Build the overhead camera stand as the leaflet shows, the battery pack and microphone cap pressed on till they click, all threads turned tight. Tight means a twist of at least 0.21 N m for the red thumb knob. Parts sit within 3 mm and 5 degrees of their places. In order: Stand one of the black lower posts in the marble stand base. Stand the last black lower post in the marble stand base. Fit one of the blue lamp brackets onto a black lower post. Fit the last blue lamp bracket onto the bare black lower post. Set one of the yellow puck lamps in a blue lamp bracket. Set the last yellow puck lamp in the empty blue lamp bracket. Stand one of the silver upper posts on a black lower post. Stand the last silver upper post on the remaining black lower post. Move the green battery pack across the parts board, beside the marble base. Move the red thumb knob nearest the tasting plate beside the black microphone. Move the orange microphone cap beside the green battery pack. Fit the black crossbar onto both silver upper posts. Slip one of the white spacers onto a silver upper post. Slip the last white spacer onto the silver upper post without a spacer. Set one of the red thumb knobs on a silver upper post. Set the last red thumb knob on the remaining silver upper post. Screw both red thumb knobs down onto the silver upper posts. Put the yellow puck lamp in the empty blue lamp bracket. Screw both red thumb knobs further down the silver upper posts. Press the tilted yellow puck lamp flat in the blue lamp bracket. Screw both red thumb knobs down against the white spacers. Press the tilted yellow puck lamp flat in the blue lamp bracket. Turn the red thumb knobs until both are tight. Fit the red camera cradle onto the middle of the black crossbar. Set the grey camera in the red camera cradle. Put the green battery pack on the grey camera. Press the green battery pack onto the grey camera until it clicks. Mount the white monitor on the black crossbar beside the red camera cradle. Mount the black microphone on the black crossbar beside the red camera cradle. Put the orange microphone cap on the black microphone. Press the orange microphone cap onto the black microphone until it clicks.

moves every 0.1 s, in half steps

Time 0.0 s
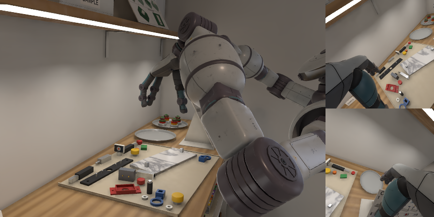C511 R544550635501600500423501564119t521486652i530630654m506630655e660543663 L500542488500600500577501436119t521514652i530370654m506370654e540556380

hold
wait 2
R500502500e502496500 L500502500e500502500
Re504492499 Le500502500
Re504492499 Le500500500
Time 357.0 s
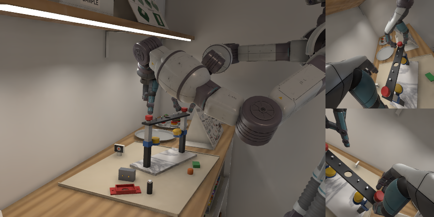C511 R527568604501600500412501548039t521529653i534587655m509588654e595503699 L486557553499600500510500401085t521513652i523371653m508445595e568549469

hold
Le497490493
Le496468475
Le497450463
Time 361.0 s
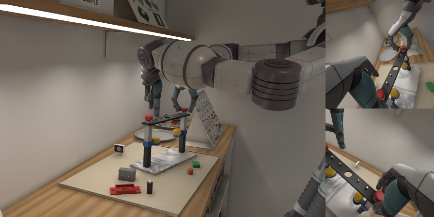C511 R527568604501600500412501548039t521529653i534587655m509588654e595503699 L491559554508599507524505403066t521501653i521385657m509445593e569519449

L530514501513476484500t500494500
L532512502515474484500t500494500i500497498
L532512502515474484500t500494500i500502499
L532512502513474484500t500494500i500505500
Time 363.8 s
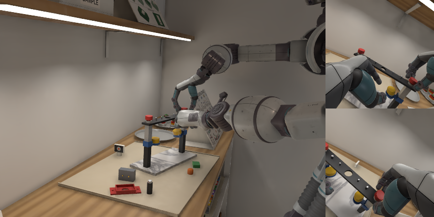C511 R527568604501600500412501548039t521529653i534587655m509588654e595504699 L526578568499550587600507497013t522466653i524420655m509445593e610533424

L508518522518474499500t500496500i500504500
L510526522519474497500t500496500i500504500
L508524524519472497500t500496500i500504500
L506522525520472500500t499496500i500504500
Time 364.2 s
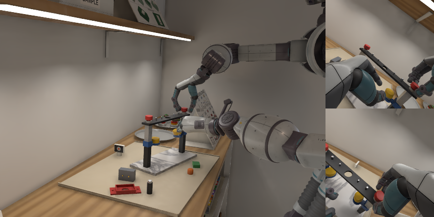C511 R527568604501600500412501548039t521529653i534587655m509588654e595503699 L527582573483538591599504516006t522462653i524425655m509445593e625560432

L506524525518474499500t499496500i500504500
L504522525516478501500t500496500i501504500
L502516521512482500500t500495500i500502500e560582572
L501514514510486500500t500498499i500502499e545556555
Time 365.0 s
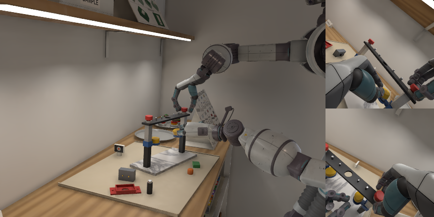C511 R527568604501600500412501548039t521529653i534587655m509588654e595503699 L525586583468526591594502533000t522451652i525434653m509445592e643589456

L484500544t500502501i500496501m500500501
L484500544i499495502
L486500542
L487500538e474514532
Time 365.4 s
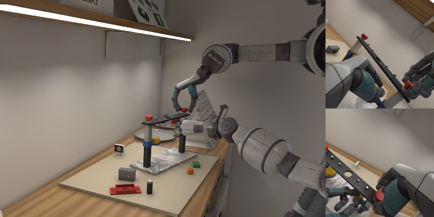C511 R527568604501600500412501548039t521529653i534587655m509588654e595503699 L522586592468526591594502533000t521454653i524429655m508446593e638594465

L489500528
hold
L500500502
hold
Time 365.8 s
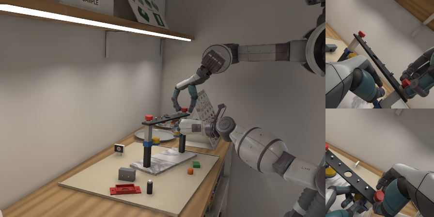C511 R527568604501600500412501548039t521529653i534587655m509588654e595503699 L521586595468526591594502533000t521454653i524429655m508446593e635596468

hold
hold
L498504500
L498510500
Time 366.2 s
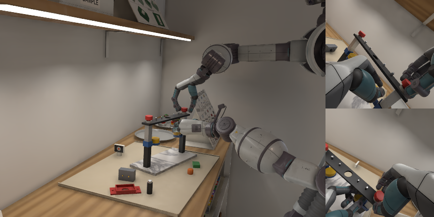C511 R527568604501600500412501548039t521529653i534587655m509588654e595503699 L521587595468526591594502533000t521454653i524429655m508446593e635596468

L500512500
L500512498
L500514498
L498512500
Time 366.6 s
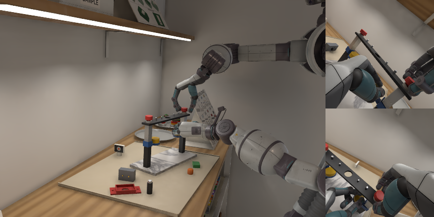C511 R527568604501600500412501548039t521529653i534587655m509588654e595503699 L521589594468526591594502533000t522454653i524429655m508446593e637596468

L498504500t499500500
L500498500
L500496500
hold
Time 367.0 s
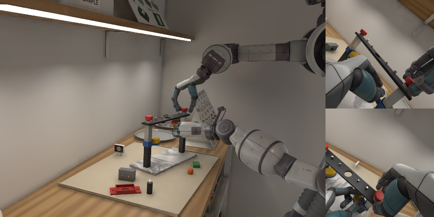C511 R527568604501600500412501548039t521529653i534587655m509588654e595503699 L521589594468526591594502533000t522454653i524429655m508446593e637596468

hold
Lt499500500
R500500500500496500500
R498500500500484500500
R498500500500468502500
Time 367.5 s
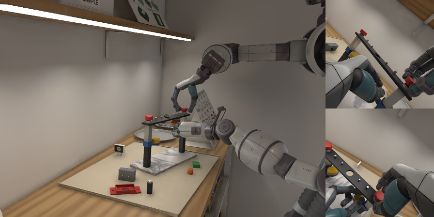C511 R527568604501600500409501540039t521529653i534587655m509588654e596503700 L521589594468526591594502533000t521454653i524429655m508446593e637596468

R500498500500446502500e533486543
R502496502500430500500
R500494502498422500500e549482556
R500496502496422499500t500501500i500498500m500499500
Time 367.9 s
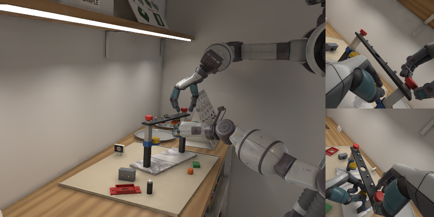C511 R527568604501600501400501491038t521529653i534587655m509588654e603500709 L521589594468526591594502533000t521454653i524429655m508446593e637596468

R500494502498436502500t500505500i500495500m500496500
R500494500498456502500t500508500i500495500m500492500
R498494500498490500500t500504500i500495500m500496500e507492507
R498498500498520500500t500504500i500495500m500496500
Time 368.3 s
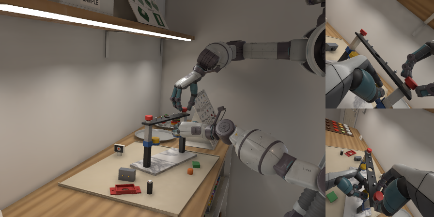C511 R527567604501600500405501470027t521534653i534581655m509582654e608498714 L521589595468526591594502533000t521454653i524429655m508446593e637596468

R500502498498544500500t500499500i500499500m500501500
R500504498498558500500t501504499i500499499m500499500e471510470 Lt501500500
R500502500500570500500t501509498i499497499m500497499
R500502500502578498500t501511498i499496499m500495499 L500500500
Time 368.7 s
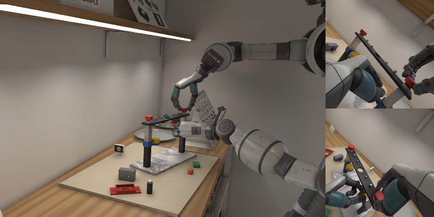C511 R527567604501600499401501514024t521536653i534580654m509581654e603500709 L521589595468526591594502533000t522454653i524429655m508446593e637596468

R500504498502580498500t501509498e447512435
R498504498502580498500t502510498i499494499m500494499
R498506500504574499500
R500508500504568499500e455500437
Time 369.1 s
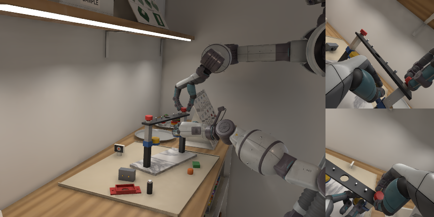C511 R527567604501600499423501563022t521536653i533579654m509579654e593504696 L521589594468526591594502533000t522454653i524429655m508446593e637596468

R500508500502554498500e463472447 Lt499500500
R500506500502540498500t501508498i500497499m500497499e471464458
R500506500502522498500t500503500i500499500m500499500
Rt500499500i500501500m500501500
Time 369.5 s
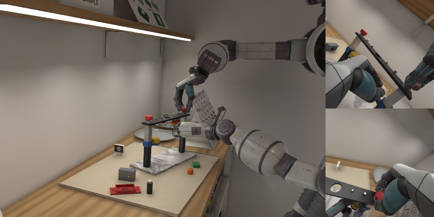C511 R527568604501600499440501580023t520536653i534579654m509579654e587499688 L521589594468526591594502533000t522454653i524429655m508446593e637596468

hold
Rt500499500i500501500m500502500
Rt500499500i500501500
Rt500497500i500504500m500503500
Rt501493500i500507500m500506500
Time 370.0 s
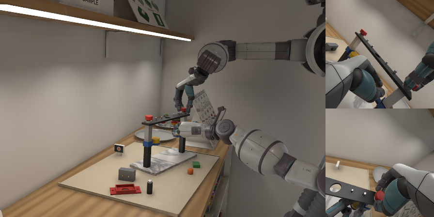C511 R527568604501600500440501580027t520534653i534581654m509582654e587500688 L521589594468526591594502533000t521454653i524429655m508446593e637596468

Rt501494500m500506500
Rt501497500
hold
hold
R500500500500498500500
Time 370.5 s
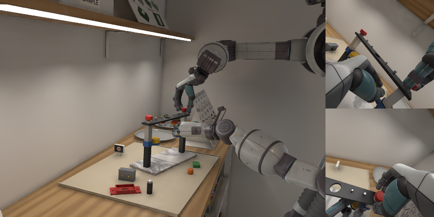C511 R527568604501600500440501580039t521528653i534587655m509588654e587500688 L521589594468526591594502533000t521454653i524429655m508446593e637596468

R500500500500486500500
R500500500500468500500e515482527
R500498502500440502500 Lt500501500
R500496502500418502500e548472570
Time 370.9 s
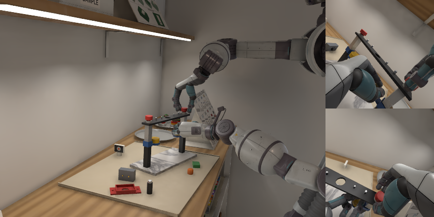C511 R527568604501600500423500564039t521528653i534587655m509588654e590497693 L521589594468526591594502533000t521454653i524429655m508446593e637596468

R502496502498408500500
R502494502498406500500t500503500i500499500m500498500e561480578
R502496502498406502500t500506500i500495500m500495500
R500494502496408501500e556486563 Lt500499500
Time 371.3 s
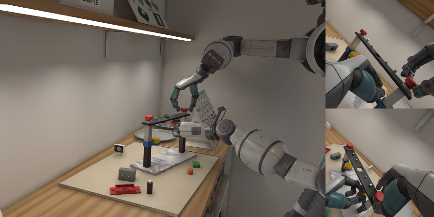C511 R527568604501600502400501502034t521531653i534586655m509586654e601492707 L521589595468526591594502533000t522455653i524429655m508446593e637596468

R498494502496428501500t500505500i500495500m500495500
R498496502496454501500t500504500i500495500m500495500
R500498500496488499500t500504500i500495500m500495500
R498500500498520500500t500502499i500500499m500499499
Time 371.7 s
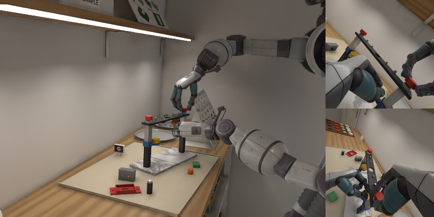C511 R527567604501600500405501467025t522535654i534580655m509581655e607491713 L521589595468526591594502533000t522454653i524429655m508446593e637596468

R500502498500544500500t500507498i499499499m499498498e481506480
R500504498500560500500t501511497i499497499m499496498
R500502498500570500500e461506456
R500504498500578500500i500495499m500494498
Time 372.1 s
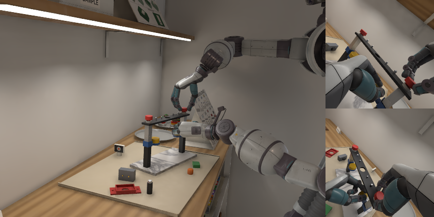C511 R527567604501600499400501506023t521537653i533580654m509581654e602493708 L521589595468526591594502533000t522454653i524429655m508446593e637596468

R498504500502580498500t501510498e447510435
R498506500502580498500
R500506500504576499500e449514432
R500508498504568499500
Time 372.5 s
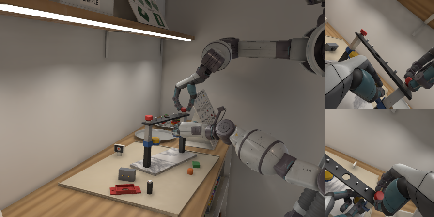C511 R527567604501600499419501559022t521536653i534579654m509580654e592496695 L521589594468526591594502533000t522454653i524429655m508446593e637596468

R500508498502554498500e465496447
R500508500502540498500t501508498i499497499m500496499e473476459
R500506502502522500500t501503500i500499500m500499500e484476475 Lt499501500
Rt500499500i500501500m500501500
